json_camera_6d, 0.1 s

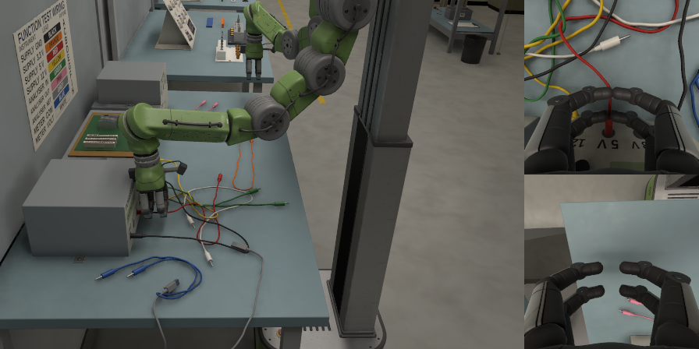R -36 -378 2073, -4 87 49, 6 49 -87, 20, tips 18 -18 131, 18 18 130, -18 18 130, -18 -18 130. L -263 100 1326, 7 86 50, 8 50 -87, 0, tips 18 7 131, 18 -6 131, -18 -11 131, -18 6 131. Base. Camera 781, 5 -87 -49
{"right": {"position": [-0.036, -0.378, 2.073], "rotation": [0.997, 0.008, 0.076, 0.062, 0.492, -0.869], "gripper": 0.020, "thumb": [0.018, -0.018, 0.131], "index": [0.018, 0.018, 0.130], "middle": [-0.018, 0.018, 0.130], "ring": [-0.018, -0.018, 0.130]}, "left": {"position": [-0.263, 0.100, 1.326], "rotation": [0.995, -0.096, 0.032, 0.076, 0.495, -0.865], "gripper": 0.000, "thumb": [0.018, 0.007, 0.131], "index": [0.018, -0.006, 0.131], "middle": [-0.018, -0.011, 0.131], "ring": [-0.018, 0.006, 0.131]}, "base": [0.000, 0.000, 0.000]}

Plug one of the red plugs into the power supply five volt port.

{"right": {"position": [-0.037, -0.378, 2.073], "rotation": [0.997, 0.009, 0.077, 0.062, 0.492, -0.869], "gripper": 0.020, "thumb": [0.018, -0.018, 0.131], "index": [0.018, 0.018, 0.130], "middle": [-0.018, 0.018, 0.130], "ring": [-0.018, -0.018, 0.130]}, "left": {"position": [-0.250, 0.088, 1.319], "rotation": [0.996, -0.080, 0.037, 0.072, 0.492, -0.868], "gripper": 0.019, "thumb": [0.018, 0.018, 0.131], "index": [0.018, -0.018, 0.130], "middle": [-0.018, -0.019, 0.130], "ring": [-0.018, 0.019, 0.130]}, "base": [0.000, 0.000, 0.000]}
